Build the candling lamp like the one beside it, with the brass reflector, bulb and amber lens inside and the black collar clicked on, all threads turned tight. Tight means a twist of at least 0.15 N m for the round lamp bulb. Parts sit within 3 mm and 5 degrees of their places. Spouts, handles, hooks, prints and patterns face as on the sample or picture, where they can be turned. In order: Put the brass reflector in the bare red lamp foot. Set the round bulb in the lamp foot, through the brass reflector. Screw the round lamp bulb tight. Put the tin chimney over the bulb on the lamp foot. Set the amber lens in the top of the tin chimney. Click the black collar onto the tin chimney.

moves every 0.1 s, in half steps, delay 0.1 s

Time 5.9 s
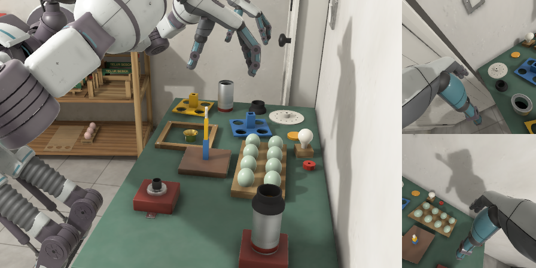C526 R515577495500600500598500483119t521486652i530630654m506630655e425570415 L545603659500600500402500518119t522514652i530370654m506370654e450619720

hold
R497506508t500503501i500497501m500496500
R495516521t500507501i500493501m500493500
R489530542500494500500t500510501i500490501m500490500
R484544561500488500500t500511500i500490500m500489500
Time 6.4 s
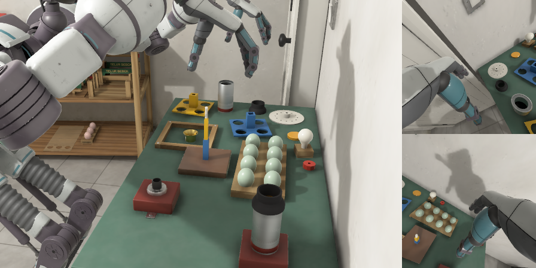C526 R514579498500600500599500483112t521492653i530624655m506625654e426570415 L545603659500600500402500518119t522514652i530370654m506370654e450619720

R478556578500478500500t500510500i500490500m500489500
R475562586500470500500t500510500i500490500m500489500
R474564590500464500500t500510500i500490500m500490500e526522511
R474566592500464500500t500511500i500490500m500489500
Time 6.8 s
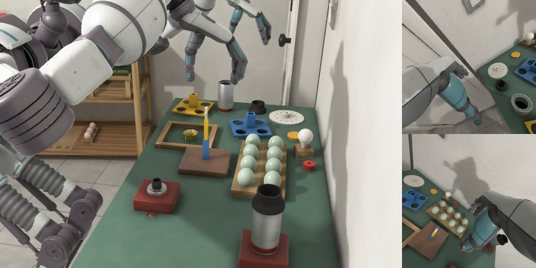C526 R509591514500600499600500500085t521505653i530610655m506611654e430574417 L545603659500600500402500518119t522514652i530370654m506370654e450619720

R474566590502464502500t500511500i500490500m500489500
R476568592502462502500t500505500i500497500m500498500
R476566590502462500500t501523497i500486498m500493498
R476566592502462500500t500499500i500498500m500498500e540532527
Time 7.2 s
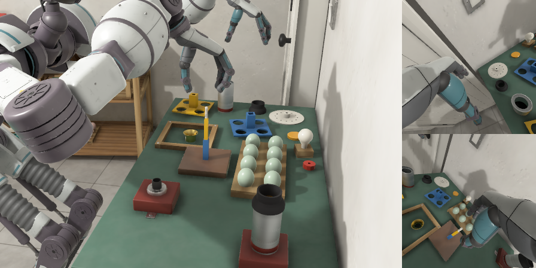C526 R504603530500600499597500523064t521515653i530601655m506601655e437580421 L545603659500600500402500518119t522514652i530370654m506370654e450619720

R474566590502462500500t500499500i500499500m500497500e540532531
R474566592500462500500e545534532
R476570590502464500500
R477574586502464502500
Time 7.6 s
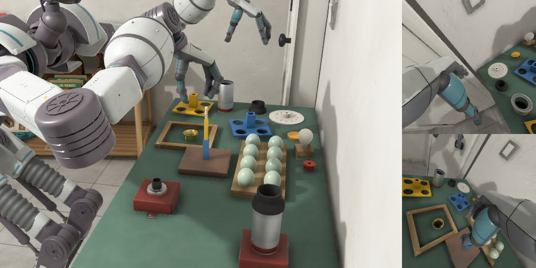C526 R499616549501600499588500548058t521519653i530597655m506598654e446586427 L545603659500600500402500518119t522514652i530370654m506370654e450619720

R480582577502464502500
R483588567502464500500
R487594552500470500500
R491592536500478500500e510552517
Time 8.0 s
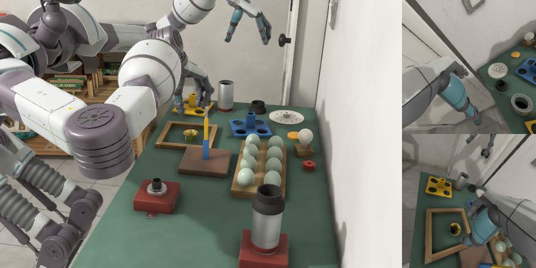C526 R494635567500600500570500571058t522519653i530597655m506598654e455597435 L545603659500600500402500518119t522514652i530370654m506370654e450619720

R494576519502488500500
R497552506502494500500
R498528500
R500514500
